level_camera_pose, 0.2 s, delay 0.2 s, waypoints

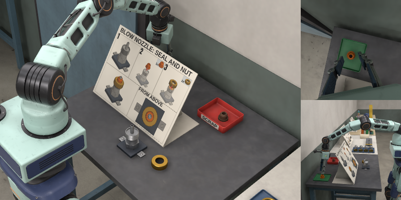R 76 1233 1733, 6 98 19, 95 0 -32, 56. Base. Camera 2111, 2 65 76, 100 -3 0
R519808683506598519595500468056 B500500500

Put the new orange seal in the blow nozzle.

R519818685507598520595500468055
